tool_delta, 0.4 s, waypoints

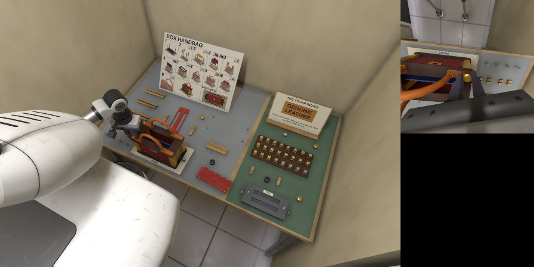R -323 862 557, 0 100 0, -99 0 12, 19. Base. Camera 1007, -4 84 54, 100 4 0

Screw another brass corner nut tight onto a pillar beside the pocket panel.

R500500495500500500514 B500500500
